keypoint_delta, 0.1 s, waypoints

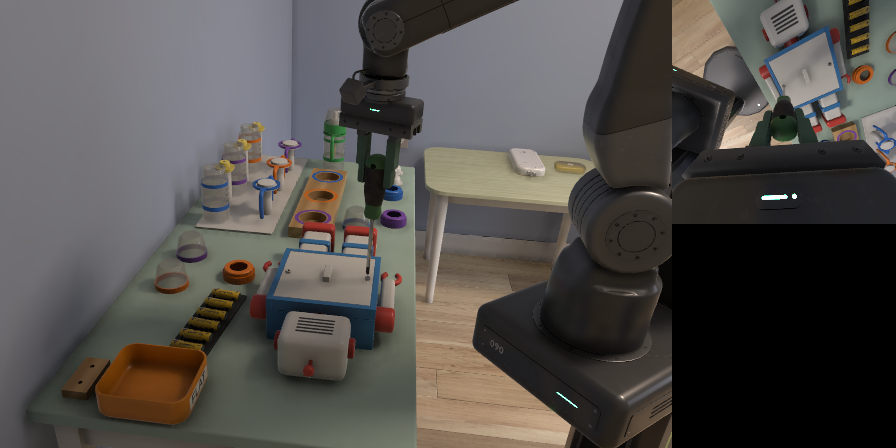R 74 324 818, 0 100 0, -89 0 46, 31. Base. Camera 585, 2 45 89, 100 -4 0

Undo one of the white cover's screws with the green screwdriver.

R501507501491501505507501495 B500500500
